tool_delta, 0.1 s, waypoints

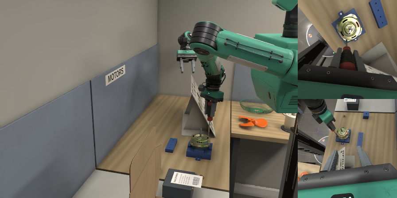R 215 350 1504, 0 74 -67, -100 0 -1, 50. L 303 515 1290, -5 100 -2, -54 -1 84, 29. Base. Camera 1563, 0 32 95, 100 0 0

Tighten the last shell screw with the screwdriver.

R500500500500500500500 L500501501498500533471 B500499500
